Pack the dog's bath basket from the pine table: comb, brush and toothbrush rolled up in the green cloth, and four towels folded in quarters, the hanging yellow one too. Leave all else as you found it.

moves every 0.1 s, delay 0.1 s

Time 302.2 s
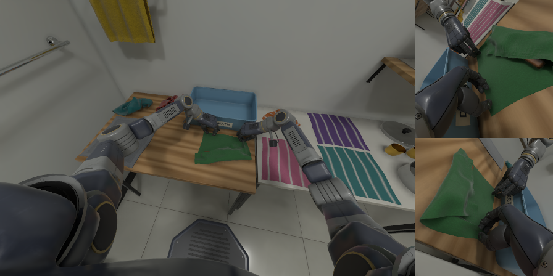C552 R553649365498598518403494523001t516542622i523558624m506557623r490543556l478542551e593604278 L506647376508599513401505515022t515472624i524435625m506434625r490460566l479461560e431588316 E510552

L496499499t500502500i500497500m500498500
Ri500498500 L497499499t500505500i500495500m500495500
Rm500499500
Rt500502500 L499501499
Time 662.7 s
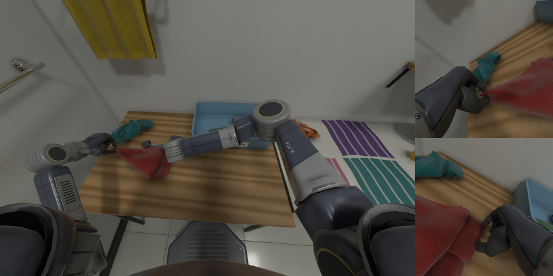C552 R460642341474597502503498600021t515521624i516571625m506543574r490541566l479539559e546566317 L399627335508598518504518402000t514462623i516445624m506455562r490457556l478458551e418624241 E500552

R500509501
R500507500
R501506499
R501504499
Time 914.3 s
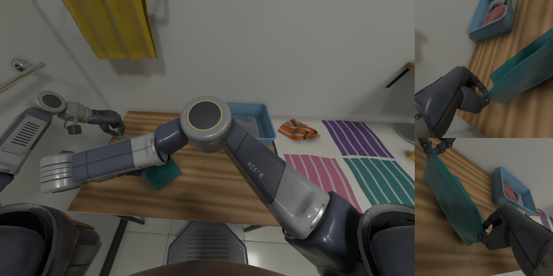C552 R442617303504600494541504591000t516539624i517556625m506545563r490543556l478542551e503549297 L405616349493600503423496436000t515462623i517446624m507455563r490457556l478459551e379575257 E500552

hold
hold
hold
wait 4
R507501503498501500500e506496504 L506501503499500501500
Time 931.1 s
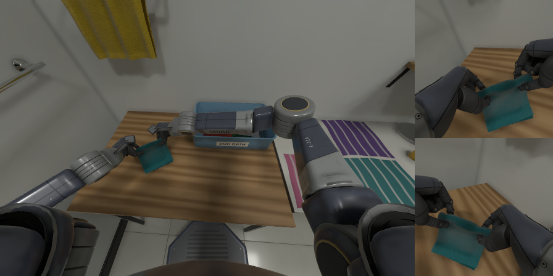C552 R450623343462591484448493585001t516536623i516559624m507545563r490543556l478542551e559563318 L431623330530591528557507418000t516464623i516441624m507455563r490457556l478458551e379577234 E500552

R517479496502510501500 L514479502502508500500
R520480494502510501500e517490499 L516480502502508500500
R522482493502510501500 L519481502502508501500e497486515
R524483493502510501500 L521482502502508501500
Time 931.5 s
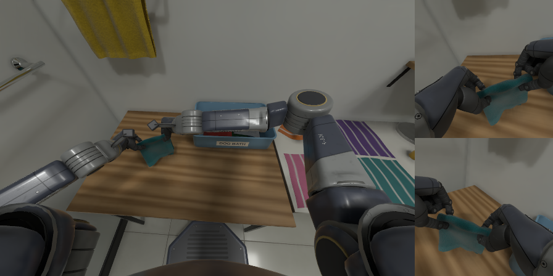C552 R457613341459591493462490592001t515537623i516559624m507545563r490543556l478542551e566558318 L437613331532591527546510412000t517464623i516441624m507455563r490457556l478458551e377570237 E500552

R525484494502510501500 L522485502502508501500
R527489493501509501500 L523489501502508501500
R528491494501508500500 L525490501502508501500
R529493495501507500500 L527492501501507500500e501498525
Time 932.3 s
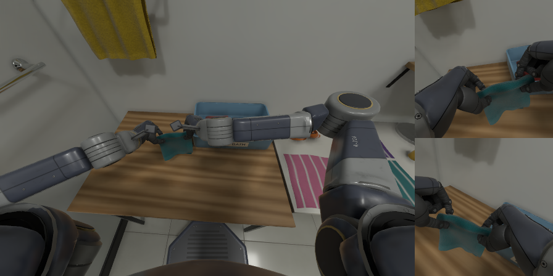C552 R482606338457590507485486598000t515537623i516559625m507545563r490543556l478542551e585556312 L460605333536590523527514405000t517464623i516441624m507455563r490457556l478458551e377567258 E500552

R539496495500506500500e531496482 L538495501501505500500e516503544
R539496495501507500500e531497480 L539496501501505500500e519503544
R539497497501506500500e530497478 L539497501501506500500e523502542
R538498497501506500500e530498475 L538497501501506500500e526502539
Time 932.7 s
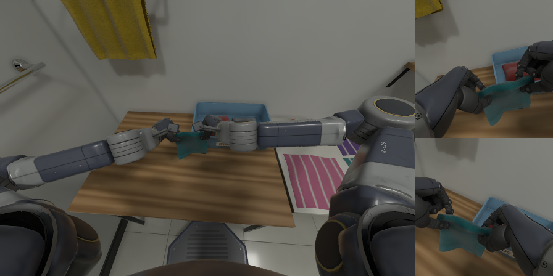C552 R499604337458590512495485599000t514537623i516560625m507545563r490543556l478542551e599554305 L476604334538590521519515403000t518464623i516442624m507455563r490457556l478458551e384569277 E500552

R538499497501505500500e530498472 L538498501501504500500e529502539
R539499498501504500500e531496467 L539499501501503500500e532503538
R541499498501504500500e531495462 L540499501501503500500e537501536
R542499498501504500500e529494459 L541498501501503500500e538501533
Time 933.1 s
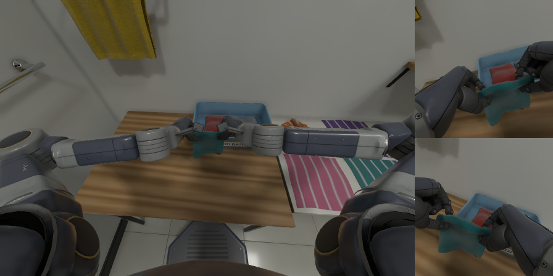C552 R516603336459590516502483599000t514537623i516560625m507545563r490543556l478542551e612553292 L493603335539590520513516402000t518464623i516442624m507455563r490457556l478458551e397569294 E500552

R542499498501503499500 L542498501502503500500e540501530
R541499498500503500500 L541499501501503500500e540502525
R539499499500504500500 L539499502501503500500e538500521
R537499499501504500500 L538499502501503500500e537500517
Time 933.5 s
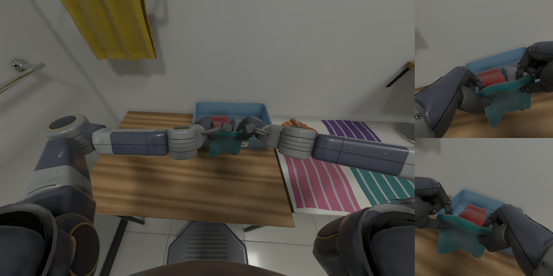C552 R534603336460589519508483598000t514537623i516560625m507545563r490543556l478542551e624549272 L511603336539590519508518402000t518464623i516442624m507455563r490457556l478458551e414570308 E500552

R534499499501504500500 L534499502501503500500e533500513
R532499499501503500500 L531499501501503499500e528498510
R528500499501502500500 L528500501501502499500
R526499500 L525499502
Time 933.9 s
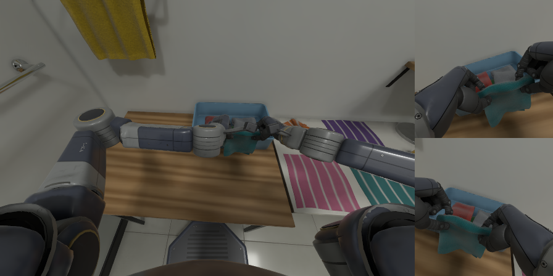C552 R549603336461589522512481597000t514537623i516560625m507545563r490543556l478542551e628545255 L527603337540590519504519402000t518464623i516442624m507455563r490457556l478458551e428569314 E500552

R524499502500501500500 L523499502
R521499502 L521500502500501500500
R519499502500501499500 L518500503e517497503
R516499502e499493492 L515499502e514496503
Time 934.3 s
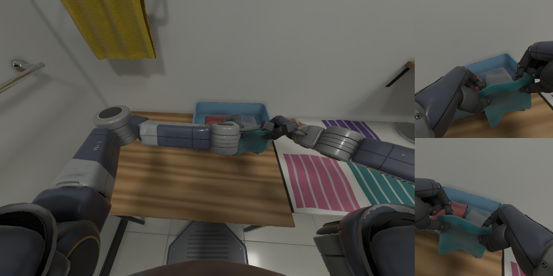C552 R560603337461589523514481597000t514537623i516560625m507545563r490543556l478542551e628539246 L537603339540590519503519402000t518464623i516442624m507455563r490457556l478458551e439570316 E500552

R509499501500501500500e500500495 L509499501
Re500501499
hold
hold
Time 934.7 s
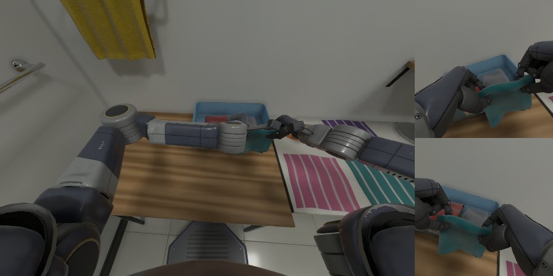C552 R563603338461589523515481597000t514537623i516560625m507545563r490543556l478542551e627537243 L541603339540590519503519402000t518464623i516442624m507455563r490457556l478458551e443569317 E500552

hold
hold
R498500499 L498500499
L497500499
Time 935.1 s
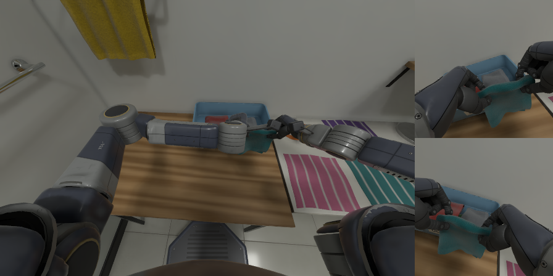C552 R563603338461589523515481597000t514537623i516560625m507545563r490543556l478542551e627537243 L540603339540590519503519402000t518464623i516442624m507455563r490457556l478458551e443569317 E500552

R498499499
hold
hold
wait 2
R500503511 L499503511500501500500
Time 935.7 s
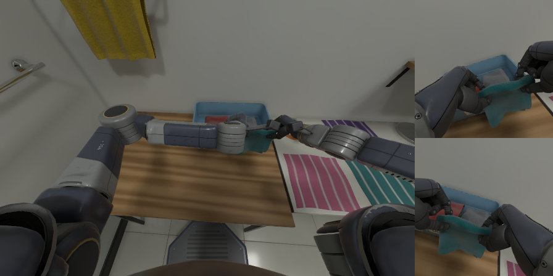C552 R563603338461589523514481597000t514537623i516560625m507545563r490543556l478542551e627538244 L540603339540590519503519402000t518464623i516442624m507455563r490457556l478458551e443569317 E500552

R500507523499500500500 L500507523499501500500
R500509528498499500500 L500509528e496503499
R501508527 L500508527499501500500e497499500
R501507525 L499508525499501500500e498500500
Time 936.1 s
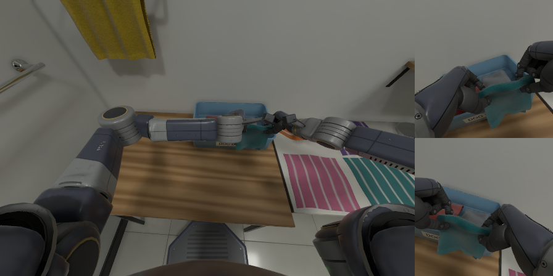C552 R563607347461590521513483598000t514537623i516560625m507545563r490543556l478542551e627538252 L540607349540590517502518402000t518464623i516442624m507455563r490457556l478458551e442570316 E500552

R500507524499500500500e497510525 L500507524499501499500
R501507524498499500500 L500507524498501499500
R501508523 L500508523498501500500
R501508523499500500500e493503523 L500508522498501500500
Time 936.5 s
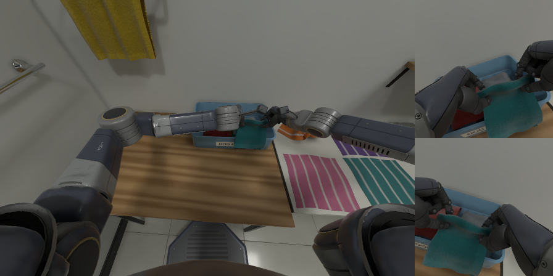C552 R564611359461590518512485598000t514537623i516560625m507545563r490543556l478542551e625540263 L541610360541590514500515401000t518464623i516442624m507455563r490457556l478458551e441570316 E500552

R501507522498499500500e493507522 L500507522
R501508523498499500500e492507523 L500507523499500500500
R500509524498499500500e490506525 L500509525498501500500
R501510528e489510526 L500510529498501500500
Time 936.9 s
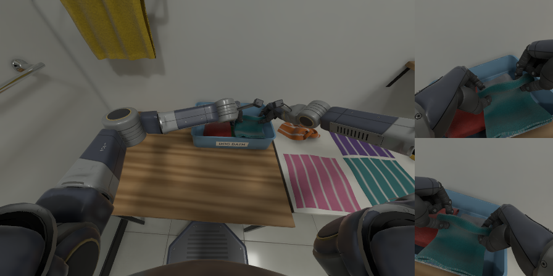C552 R564615369460590515511489599000t514537623i516560625m507545563r490543556l478542551e622541273 L541614370540591511499512401000t518464623i516442624m507455563r490457556l478458551e443571316 E500552

R501511532499500499500 L500511531498501500500
R501512532498500500500 L500512531
R501512529498499500500 L500513530499501500500
R501512524 L500512524e518501499
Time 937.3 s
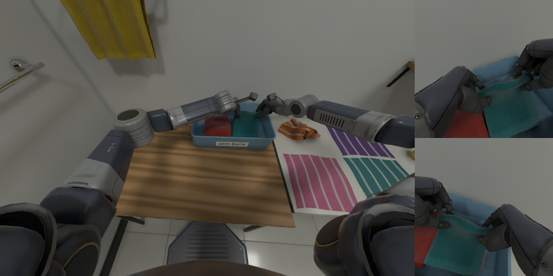C552 R565620383459591512510492599000t514537623i516560625m507545563r490543556l478542551e618549283 L542620384540591507498509400000t518464623i516442624m507455563r490457556l478458551e449572316 E500552

R500511519 L499511519499500499500
R500510515500500499500 L499510516
R500510513499500500500 L499510513500500500500
R500509511 L499510510
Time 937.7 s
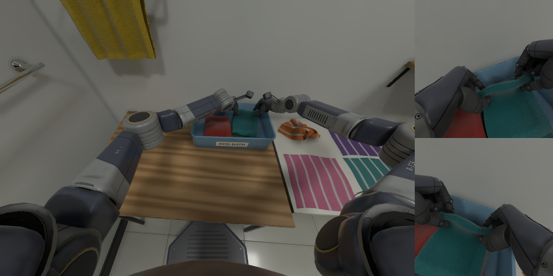C552 R565626391460591510509493599000t514537623i516560625m507545563r490543556l478542551e614558289 L542625393541591505497507400000t518464623i516442624m507455563r490457556l478458551e456574316 E500552

R500509507 L499509507499500500500
R499504503 L499505503
R499500500
L499498498501500500500
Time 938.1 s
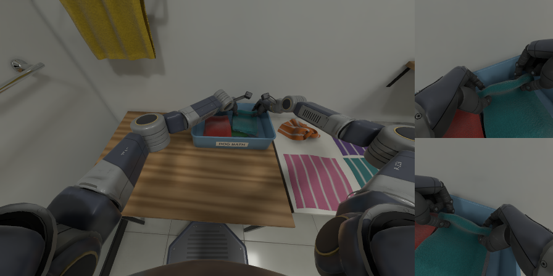C552 R565629394459591510509494599000t514537623i516560625m507545563r490543556l478542551e611563292 L542629396541591504497506400000t518464623i516442624m507455563r490457556l478458551e461575314 E500552

hold
hold
hold
hold
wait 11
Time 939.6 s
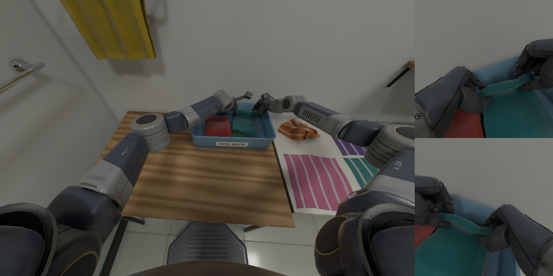C552 R565629394459591510509493599000t514537623i516560625m507545563r490543556l478542551e611563292 L542629396541591505497507400000t518464623i516442624m507455563r490457556l478458551e461575315 E500552

hold
hold
hold
hold
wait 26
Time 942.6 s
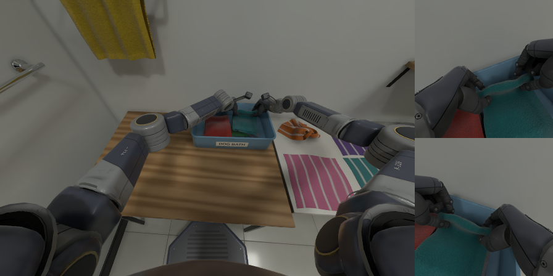C552 R565629394459591510509493599000t514537623i516560625m507545563r490543556l478542551e611563292 L542629396541591505497507400000t518464623i516442624m507455563r490457556l478458551e461575315 E500552

hold
hold
hold
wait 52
R499504501499499500500e495503505 L499504500499501500500
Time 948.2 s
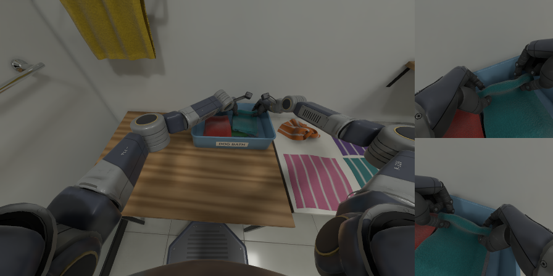C552 R565629394459591510509493599000t514537623i516560625m507545563r490543556l478542551e611563292 L542629396541591505497507400000t518464623i516442624m507455563r490457556l478458551e461575315 E500552

R500508503498499500500e493507506 L499509502498501500500
R500509503498499500500 L499509503498501500500
R499506501498499500500 L499506502498501500500
R499502500
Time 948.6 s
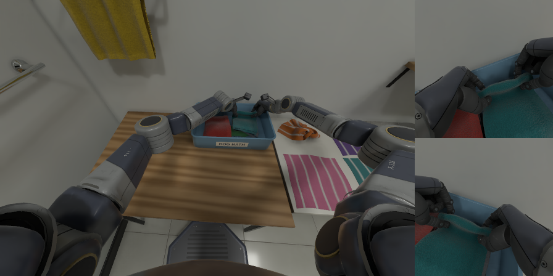C552 R566632395459591507508496600000t514537623i516560625m507545563r490543556l478542551e609566293 L542632397540591502496504400000t518464623i516442624m507455563r490457556l478458551e465576314 E500552

R499499500 L498499499
R499499500499500499500t502507498i501492498m500500502r500499502l500499501 Lt498493498i501508498m500500502r500501502l500501501
Rt501498500i500501500m499499507r500498506l501499503 L499499499t497502500i500499500m500501507r500502507l501501503
Rt501492501i500505501m499500507l501497506 L499499499499500500500t497508501i499494501r500502506l501503506
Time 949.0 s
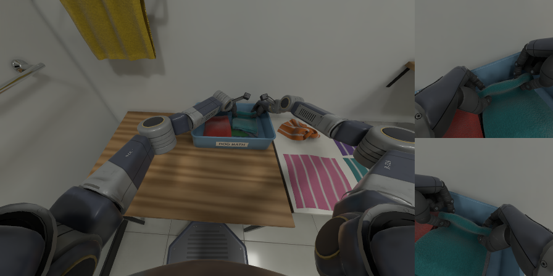C552 R565633396459591505507497600000t514537623i516560625m507545563r490543556l478542551e608566295 L542633397540591501495503400000t518464623i516441625m507455563r490458556l478458551e466576313 E500552

R500498499500500500500t501492501i500505500m500499508r500499508l501498507 Li499494501m500501508l501502507
Rt500488501i499508500 Lt497511501i499491500r500500502
R499498500t500494500i499504500m500499504r500499503 L499498499500501500500t498506501i500496500r500500502
R498496500t500496500i499504500r500500501l500500501 L499496499t499505500i500496500m500500502r500500502l500500501
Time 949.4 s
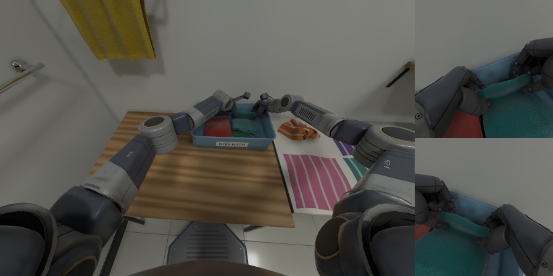C552 R566633396460591505507498600012t515527624i516566625m507543572r490540565l479539559e608566295 L542633398540591500495502400012t515472624i515434626m507457572r490459562l479461558e467576313 E500552

R498493500i500501500 L499493499t500501500r500500502l500500501
R499488501 L498488500501499500500r500500502
R499484501501500500500 L498484501
R499481500 L499481500
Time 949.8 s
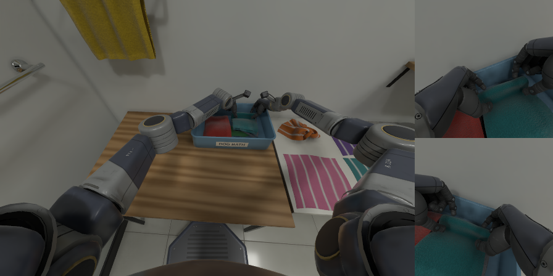C552 R566630397460591505507498600018t515524624i515570625m506543574r490540566l479539559e608565295 L542630398540592500495502400018t514476625i515430626m507457574r490460565l479461560e467575313 E500552

R499480500501500500500t500499500i500501500 L499480499501500500500t501501500i500499500
R498479498503501500500 L497479496503499499500
R496479494504502500500e506482495 L493478494505498499500
R493477490505503500500i500501500 L489477490505498500500e474491506
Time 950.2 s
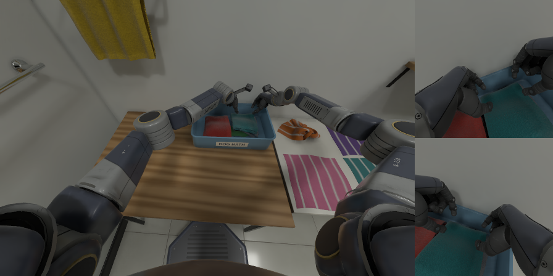C552 R565622397459591507508495600019t515523624i515570625m506543574r490540566l479539559e609561294 L542622399541591503496505400019t515477625i515429626m507457574r490460566l479461560e463572315 E500552

R491475487505503499500t500499500 L486475486505498500500t500501500i500499500e470488505
R490472483506502499500 L482473483505497499500e468489504
R489473482505502500500 L481474482505498499500e469491502
R492483487e505493492 L488483488503499500500
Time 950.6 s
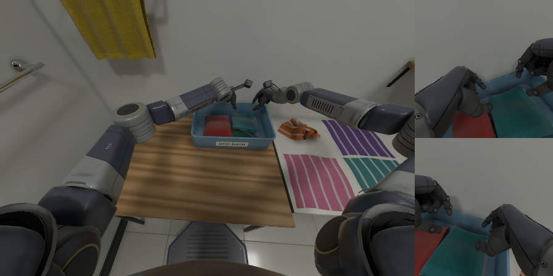C552 R563611392461591516512487598020t515522624i515571625m506543574r490540566l479539559e613546289 L537611394541591512500513401020t515478625i515428626m507457574r490460566l479461560e449567317 E500552

R496495495e507520496 L496494495
Re506527498
Ri500501500e504528499 Li500501500
R495491492502500500500e506521494 L493491493501500500500t500501500i500499500
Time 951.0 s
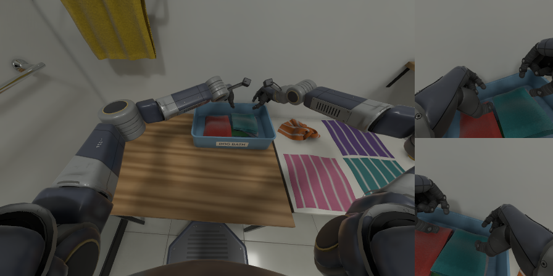C552 R561607390461590519513485598020t515522624i515571625m506543574r490540566l479539559e615549287 L534607391541590515501516401020t515478625i515428626m507457574r490460566l479461560e444566317 E500552

R489477482504501500500t500499500e507502490 L483477483503499499500
R489476482504502499500 L482476483504498499500
L490488491
R498499498 L498499498
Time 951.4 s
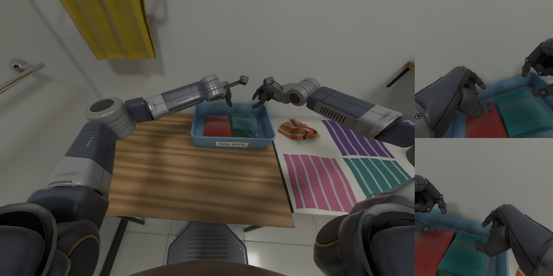C552 R558601385462589523514481597021t515522624i515572625m506543574r490540566l479539559e619551282 L529600387541589519503519402021t515479625i515427626m507457574r490460566l479461560e437563317 E500552

hold
hold
hold
hold
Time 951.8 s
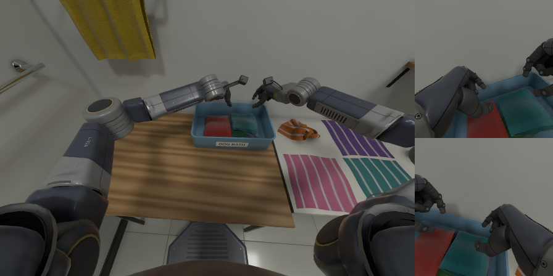C552 R558601385462589523515481597021t515521624i515572625m506543574r490540566l479539559e618551282 L529600387541589519503519402021t515479625i515427626m507457574r490460566l479461560e437563316 E500552

R498497498 L498498498
L499498498
hold
hold
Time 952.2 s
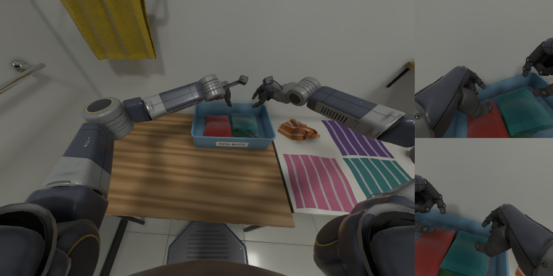C552 R558600384462589523515481597021t515521624i515572625m506543574r490540566l479539559e619551282 L529600386541589519503519402021t515479625i515427626m507457574r490460566l479461560e437563317 E500552

R500500498501500500500 L498500499501500500500i500501500
R503503495506500498500 L496503496506501502500i500500499
R505506492510500495500 L493506492511501503500
R505508490513500494500 L492507489514501504500i500499500
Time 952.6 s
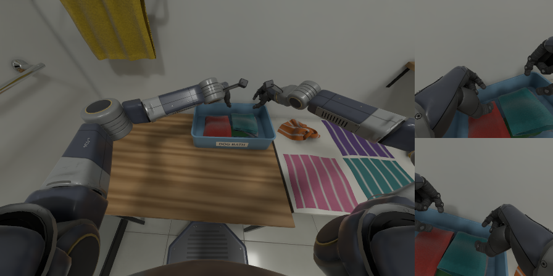C552 R559601384464589528514475596021t515521624i515572625m506543574r490540566l479539559e620552281 L528601386539589524502525403021t515479625i515428625m507457574r490459566l479461560e436564316 E500552

R505508489513501494500t501499500i500501500 L492507489514501504500t500501500
R506508490513501494500 L492508490514501504500
R506508491514500494500t500499500e501544480 L492509491514500504500e492512496
R506508490514500493500 L492509491514500504500
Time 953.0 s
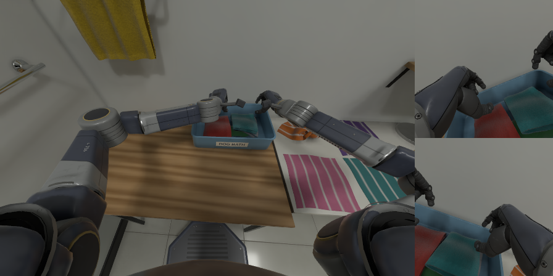C552 R562605380472584546512456589022t515521624i515573625m506543574r490540566l479539559e623568273 L524604382534584542498545411022t515479625i515427625m507457574r490459566l479461560e431569315 E500552

R506508490513501493500t500499500 L493508490514501503500t500501500i500499500
R507508491513501494500 L492507491514501503500
R506508491514500494500i500501500 L492508491514501504500
R506508491514500494500 L492508491514501504500e494514494
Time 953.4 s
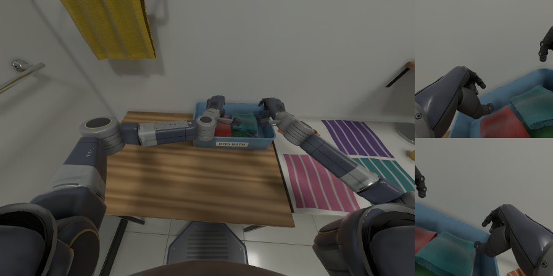C552 R566608377480576562508438578023t515520624i515573625m506543574r490540566l479539559e620588262 L521608379530575558494563422024t515480625i515426626m507457574r490460566l479461560e427576312 E500552

R506508491513501494500 L492508491514501504500e495511495
R507509491513501494500 L492509490514501504500e496512494
R506509491513500494500 L492508491513501504500
R503505494508500496500 L495505495508500502500
